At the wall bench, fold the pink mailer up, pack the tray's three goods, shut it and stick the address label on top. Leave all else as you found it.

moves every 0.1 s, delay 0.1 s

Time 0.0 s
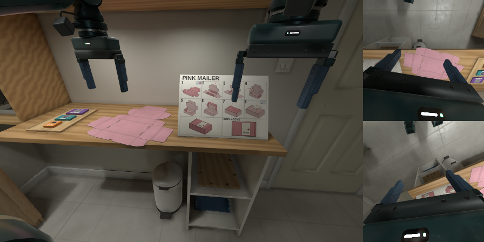C528 R545525314499600501405499531110e583484250 L448527347500600499405501531110e408493287 E518527

hold
R500499500 L500498500
R500495500e500494500 L500494500e500494500
R500489500e500488500 L500489500e500488500
R500483500e500482500 L500484500e499483500
R500479500e500480500 L500479500e500480500
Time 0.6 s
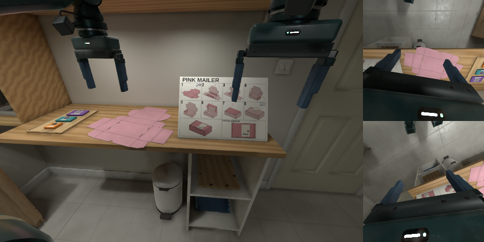C528 R545524314499600501405499531110e583484250 L448527347500600499405501531110e408494287 E518527

R500474500e499478500 L500474500e502477500
R500473500e499478500 L500473500e502477500
R500476500e499478500 L500476500e501478500
R500479500e500479500 L500479500e500479500
R500479500e500479500 L500479500e500478500
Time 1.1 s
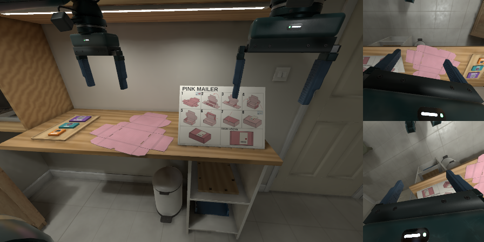C527 R545523314499600501405499531110e583485250 L448525348500600499405501531110e409494287 E518527

R500478500e500479500 L500478500e500478500
R500480500e500479500 L500480500e500479500
R500480500e500479500 L500480500e500479500
R500480500e500479500 L500480500e499479500
R500479500e500479500 L500478500e500479500
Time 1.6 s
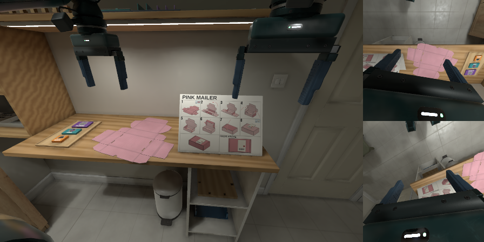C528 R545523314499600501405499531110e583485250 L448525347500600499405501531110e409494287 E518527

R500480500e501479500 L500480500e499479500
R500479500e500479500 L500479500e500478500
R500479500e500479500 L500479500e500479500
R500479500e500479500 L500479500e500479500
R500479500e500479500 L500479500e500479500
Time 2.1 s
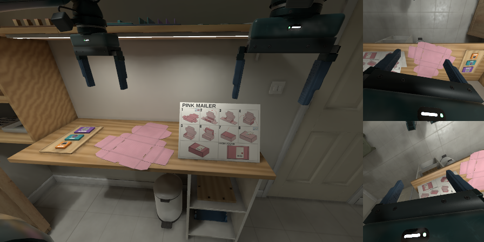C528 R545523314499600501405499531110e583485250 L448525347500600499405501531110e409494287 E518527

R500480500e500479500 L500480500e499479500
R500479500e500479500 L500479500e500479500
R500480500e501479500 L500481500e499479500
R500484500e502479500 L500484500e498480500
R500491500e502485500 L500490500e497486500
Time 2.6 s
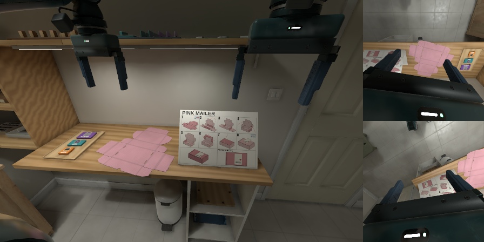C528 R545523314499600501405499531110e583485250 L448526347500600499405501531110e409494287 E518527

R500496500
hold
hold
hold
hold
hold
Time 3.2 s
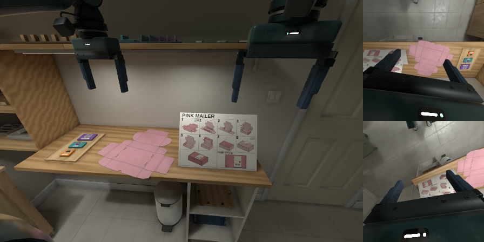C527 R545525314499600501405499531110e584484250 L448527347500600499405501531110e408493287 E518527

R499500501500500501500
R496501501500501502500
R491502502501503505500
R485503503501505508500
R480504504501507511500
R475504505501508514500
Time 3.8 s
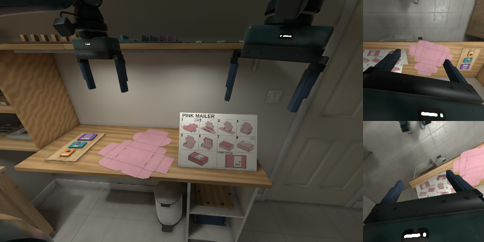C527 R540526315491600502407491536110e584484251 L448527347500600499405501531110e408493287 E518527

R471502506500510517500
R467500506499513520500e506505504
R463497506497515522500e506505503
R460493506495517525500
R458488507493520528500
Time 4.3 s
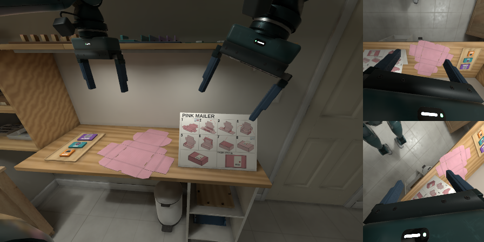C527 R523526318459591506425463555110e587487253 L448527347500600499405501531110e408493287 E518527

R458482508489522531500
R460477509485523532500
R464471511481525534500
R468466513477527536500
R476461517473527538500
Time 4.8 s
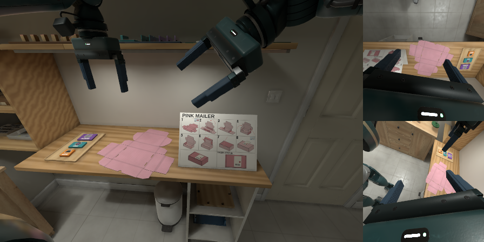C528 R503514323419557513483455587110e592493257 L448527347500600499405501531110e408493287 E518527

R485460521469527540500
R494460525464526541500
R504464530461525541500
R514469534458525542500
R524478536455524543500
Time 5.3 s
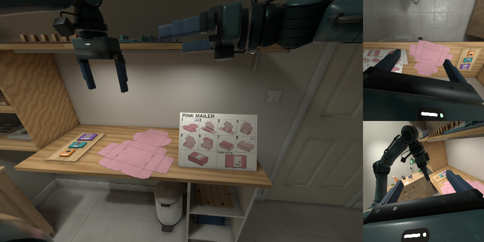C528 R499495336408506538538525589110e599500259 L448527347500600499405501531110e408493287 E518527

R532489538453523544500
R538501538452523544500
R542513536452523544500e513521504
R545526531452523543500e512519502
R546537525453523542500e512519501
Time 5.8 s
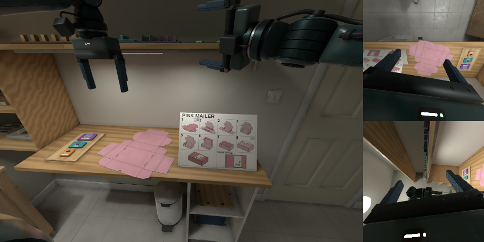C528 R518494354437491577507598518110e606509261 L448527347500600499405501531110e408493287 E518527

R545548517454523541500e512519501
R542556508455524539500
R538560498456525536500
R534563488457526532500
R530563478459526528500e508516499
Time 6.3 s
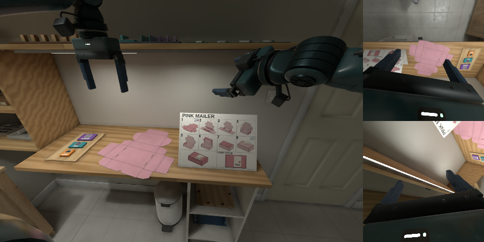C528 R540522359469529591435563458110e612519261 L448527347500600499405501531110e408493287 E518527

R528562470461527525500e508518499
R525558464463527521500e508516498
R521551460465525516500e507514498
R519545456468524513500e506513498
R517539455470523509500e505512498
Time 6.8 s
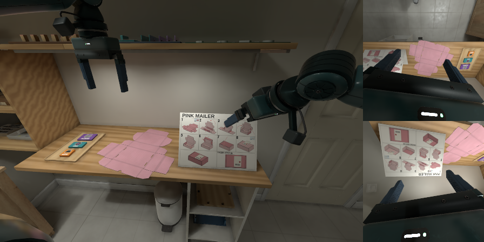C528 R552552341487575565403504475110e617528260 L448527347500600499405501531110e408493287 E518527

R516533454472522506500e505510497
R514526456475519504500e504510498
R513520459479517502500e504508497
R513516463481515500500e503508498
R511512468483512499500e502507499
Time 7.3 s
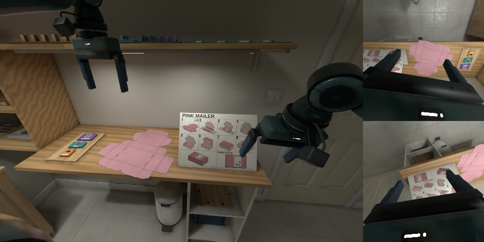C528 R560567317496595529401492513110e620533258 L448527347500600499405501531110e408493287 E518527

R509509472486510498500e502506499
R508506478489508498500e501503499
R507504483492506498500e501503499
R505502488494504499500e501502499
R502501493496502499500e501502500
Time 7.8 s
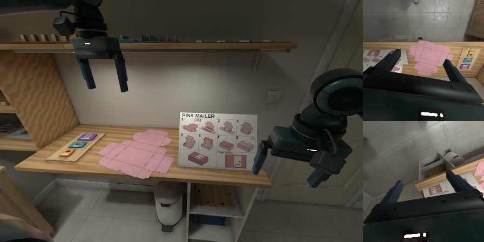C528 R564570305502600509404499529110e621536257 L448527347500600499405501531110e408493287 E518527

hold
R500500500
R500500500
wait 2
L498500500
L495499499500499499500
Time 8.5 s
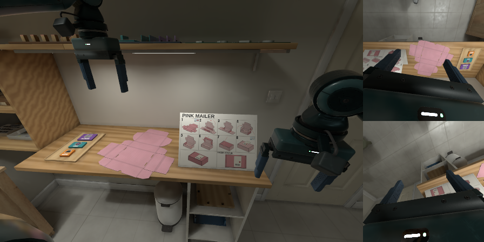C528 R565571304502600506405500530110e621537257 L448527347500600499405501531110e408493287 E518527

L491499498501498498500
L487499497501496498500
L483500495501495497500e487504489
L480501494501495496500e484506486
L477502492501494495500e480510485
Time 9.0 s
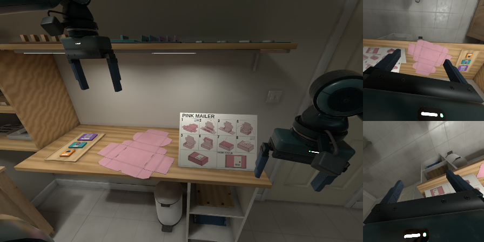C528 R565570304502600506405500530110e621537257 L443527346504600500403503526110e403495284 E518527

L474503491501493494500e477513484
L473506490501493492500e475516483
L474509489501494491500e473521482
L477513489500494490500e474525484
L480517489500495489500e474529485
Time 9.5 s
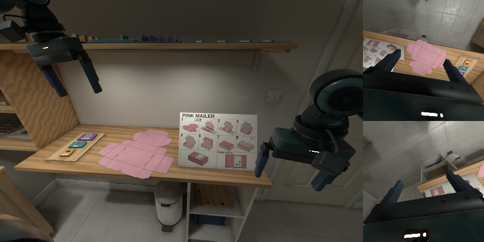C528 R565570304502600506405500530110e621537257 L429529341516599504402515515110e391502276 E518527

L485520489499496489500e476533487
L491522490499497488500e478537491
L498524491499499487500e481540495
L507525492499501486500e484544500
L517527494498503486500e489545507
